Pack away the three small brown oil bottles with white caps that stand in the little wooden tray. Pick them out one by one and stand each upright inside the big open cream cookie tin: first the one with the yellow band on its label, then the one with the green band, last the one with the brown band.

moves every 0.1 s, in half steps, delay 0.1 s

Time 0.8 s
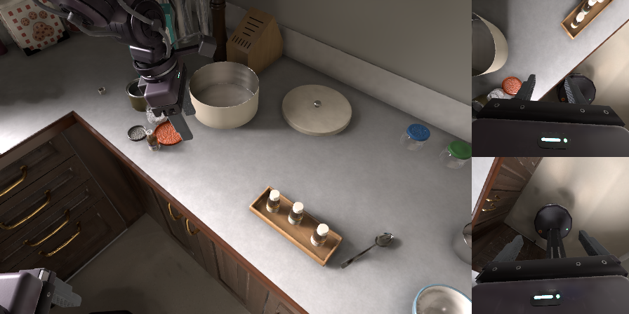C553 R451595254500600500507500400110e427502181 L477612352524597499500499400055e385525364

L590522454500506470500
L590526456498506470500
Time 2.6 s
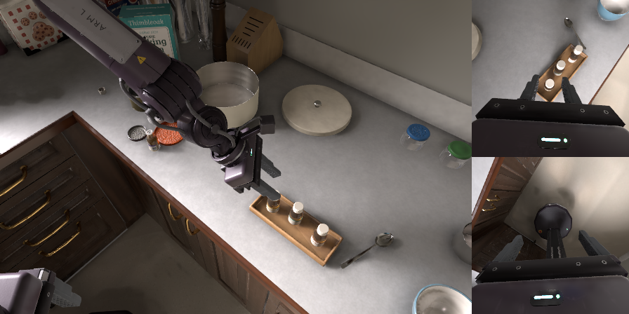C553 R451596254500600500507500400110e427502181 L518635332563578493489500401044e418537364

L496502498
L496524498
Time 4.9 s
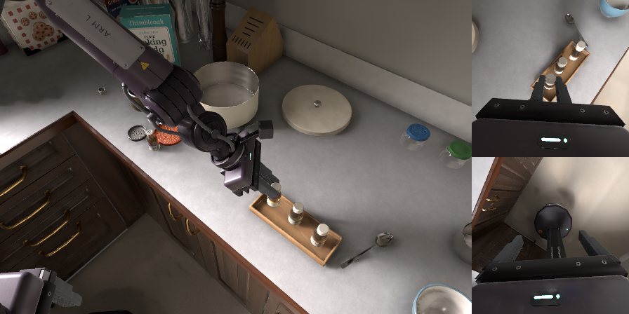C553 R451596255500600500507500400110e427502181 L517639332563578493489500401020e419539364

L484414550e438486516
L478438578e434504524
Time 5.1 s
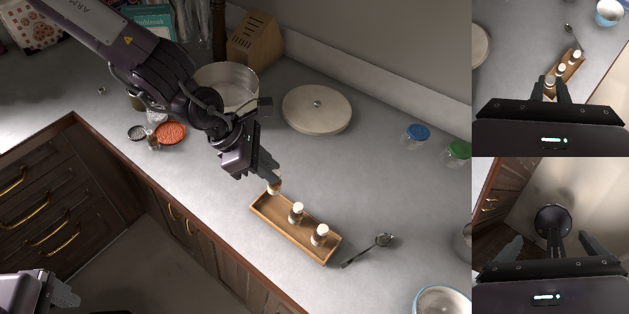C553 R450596254500600500507500400110e427502181 L516625336563578493489500401021e412535366

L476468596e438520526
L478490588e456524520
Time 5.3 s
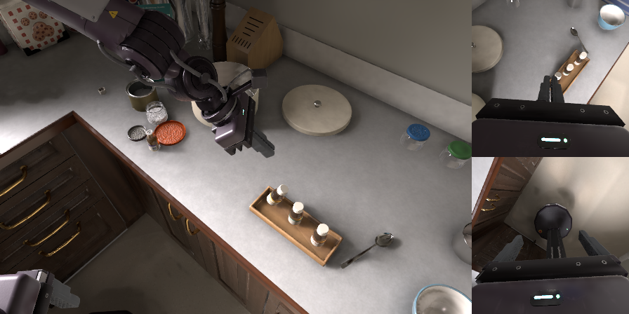C553 R450595254500600500507500400110e427502181 L514620346563578493489500401000e404536368

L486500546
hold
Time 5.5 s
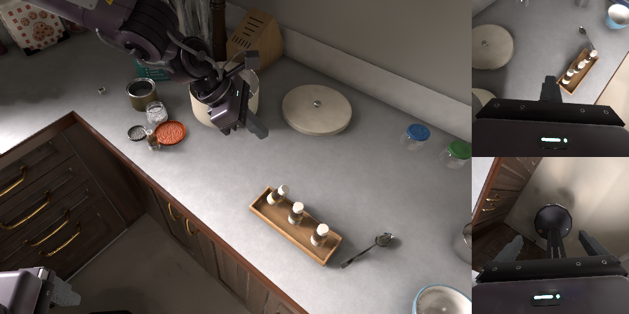C553 R450596255500600500507500400110e427502181 L511620355563578493490500401000e398539371

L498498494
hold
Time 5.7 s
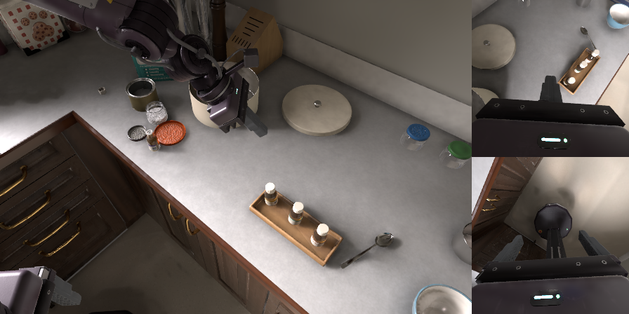C553 R450596255500600500507500400110e427502181 L511620355563578493489500401000e397539371

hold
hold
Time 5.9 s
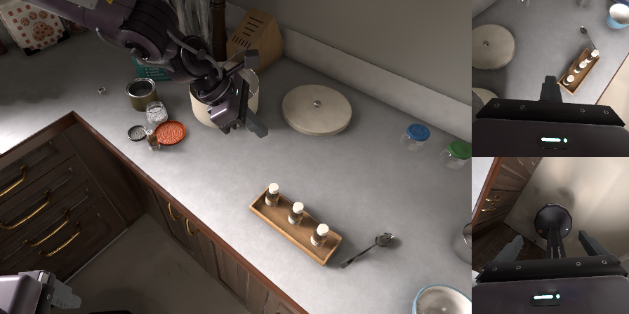C553 R451596254500600500507500400110e427502181 L512620355563578493489500401000e397539371

hold
L506510474500500500524
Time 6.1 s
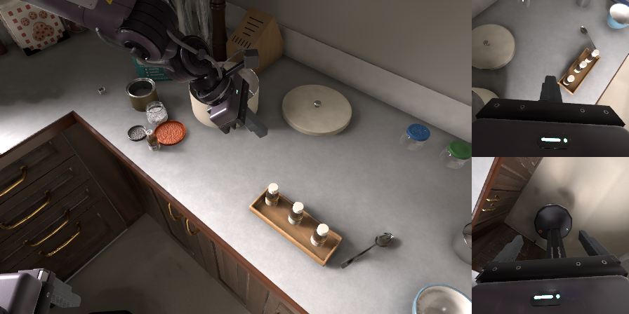C553 R450596255500600500507500400110e427502181 L511620355563578493490500401000e397539371

L514526446500500500540
R500500494 L520544428502500500540
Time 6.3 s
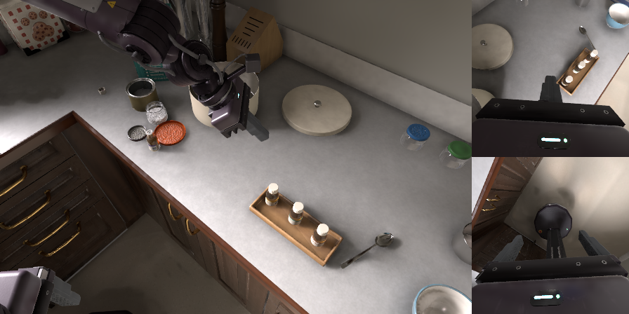C553 R450596255500600500507500400110e427502181 L513622352563578493490500401000e399539371

L524556422500500500540
L516562440500500500540
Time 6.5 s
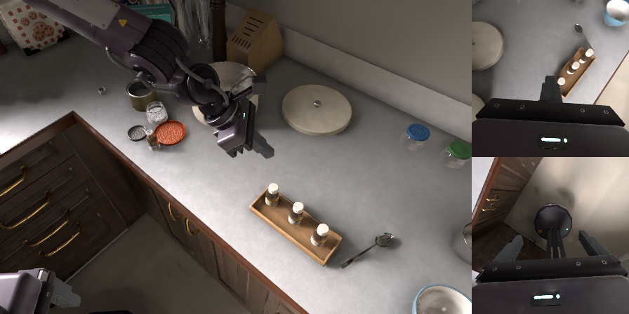C553 R451596254500600500507500400110e427502181 L515628343562578494489500401002e406538369

L506558468500500498535
L500532490
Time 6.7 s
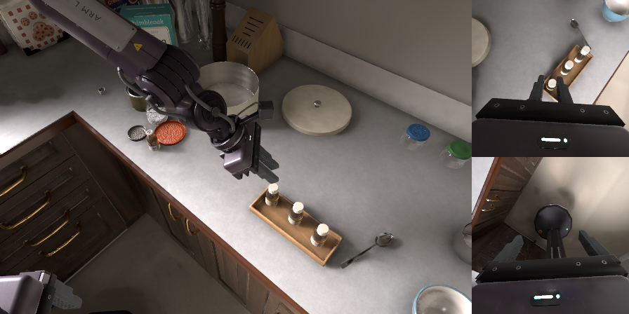C553 R451596254500600500507500400110e427502181 L517635338562578494489500401031e413539367

R494498500 L496508498
hold
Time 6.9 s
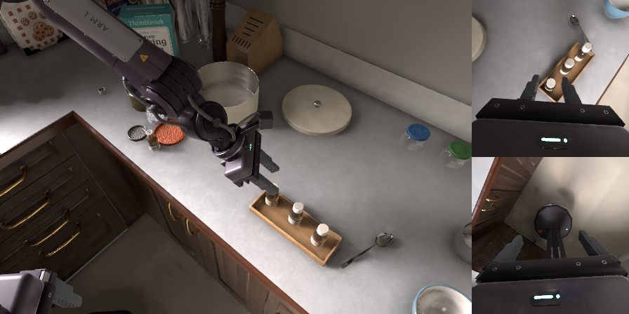C553 R451596255500600500507500400110e427502181 L517638337563578493490500401044e416540367

hold
hold
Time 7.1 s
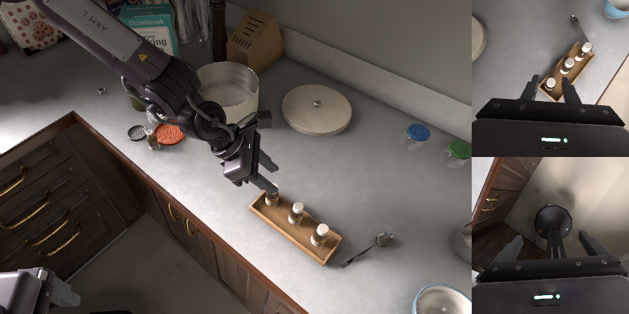C553 R450596255500600500507500400110e427502181 L517638337563577493490500401044e416540367

hold
L500498500
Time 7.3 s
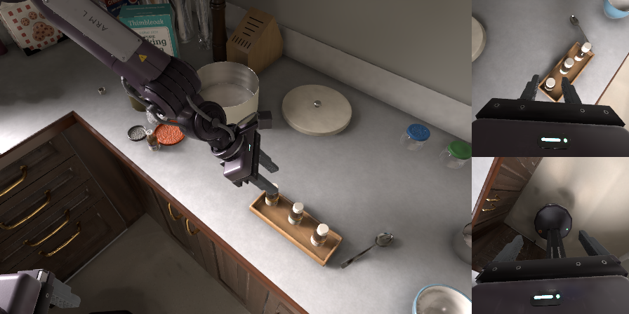C553 R450596254500600500507500400110e427502181 L517638337563578493489500401044e416540367

hold
L498496498
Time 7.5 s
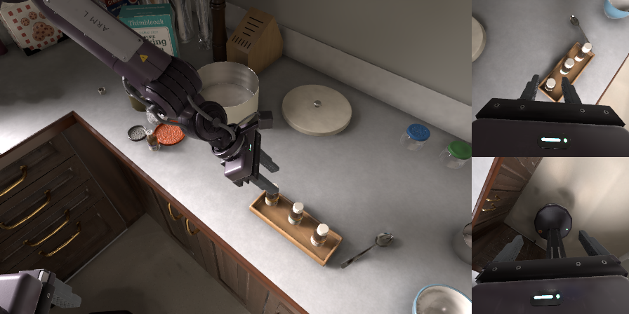C553 R451596254500600500507500400110e427502181 L517638337563578493489500401044e416540367

hold
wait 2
L498518496
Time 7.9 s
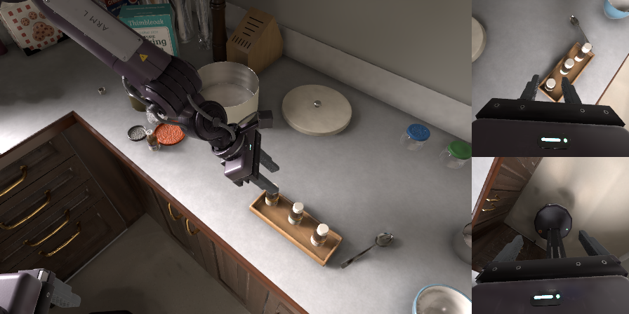C553 R450596254500600500507500400110e427502181 L517637337563578493489500401044e416540367

L498536494e528508490
L498536494
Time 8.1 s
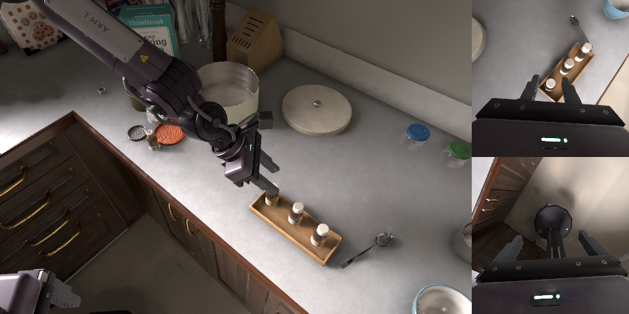C553 R450596254500600500507500400110e427502181 L517639337563578493489500401044e417541366

L498526498500500500460
L498514498500500500460
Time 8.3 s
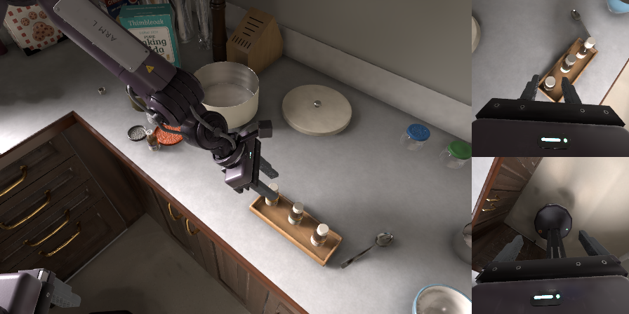C553 R451596254500600500507500400110e427502181 L518644336563578493489500401044e420542365

L498504498500500500460
hold
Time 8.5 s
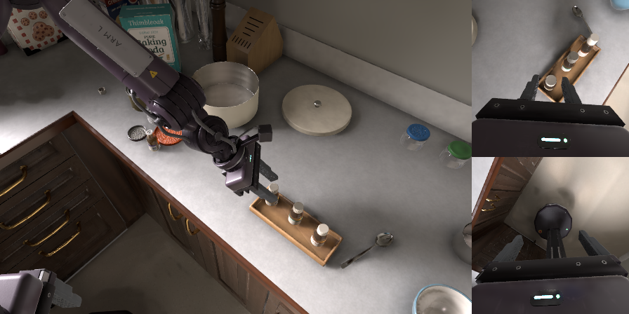C553 R451596254500600500507500400110e427502181 L518646336562578493489500401044e421543365

hold
L498498498500500500469
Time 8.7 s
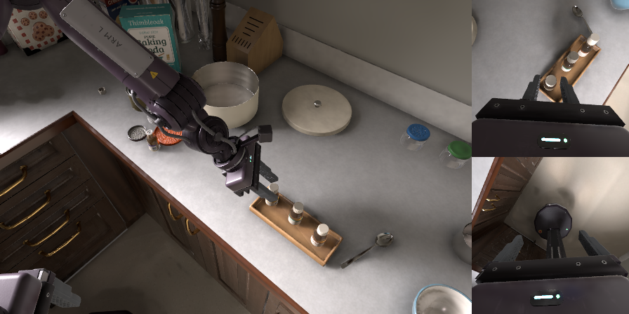C553 R450596254500600500507500400110e427502181 L518646336563578493489500401039e421543365

hold
hold
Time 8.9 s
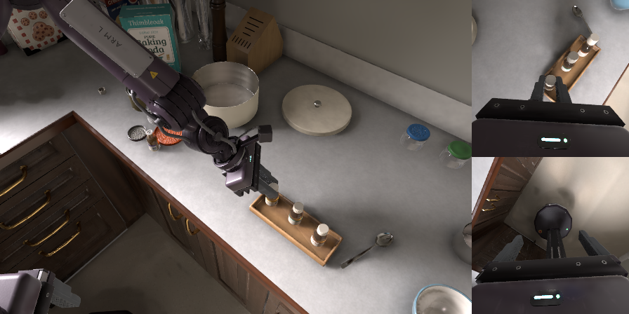C553 R450596254500600500507500400110e427502181 L518646336563578493489500401020e421543365

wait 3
L496498498
hold
L496498498
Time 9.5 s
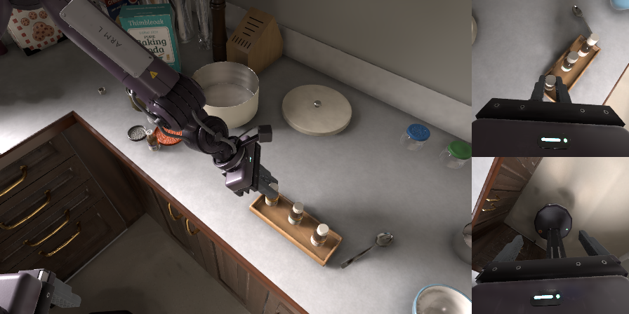C553 R451596254500600500507500400110e427502181 L518646336563578493489500401020e421543365

hold
hold
L498468498
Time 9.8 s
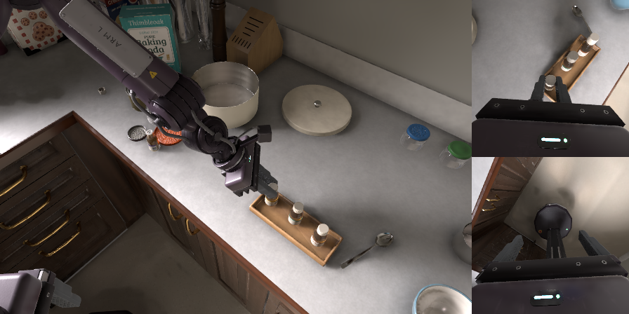C553 R450596254500600500507500400110e427502181 L517646336563578493489500401020e420543365

L498438500
L496414506
